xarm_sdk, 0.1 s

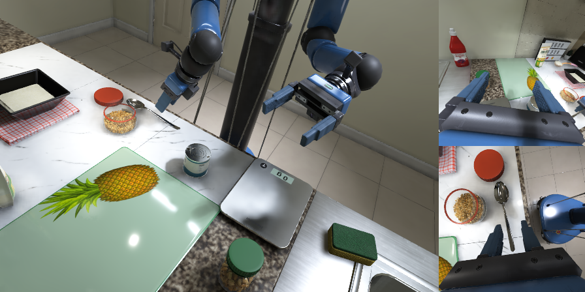R 523 -21 58, 1 -42 -91, -100 -3 0, 40. L 611 321 236, 88 -36 -30, -38 -93 0, 94. Camera 1090 381 549, -70 -26 -66, -50 84 19
right.set_servo_cartesian([523.5, -20.5, 58.4, 179.8, -25.0, -88.3])
right.set_gripper_position(358)
left.set_servo_cartesian([610.6, 321.0, 236.4, -179.9, -72.3, -22.2])
left.set_gripper_position(850)

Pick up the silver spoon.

right.set_servo_cartesian([531.3, -34.8, 58.0, 179.7, -25.0, -87.5])
left.set_servo_cartesian([610.6, 321.2, 236.3, -179.9, -72.3, -22.2])
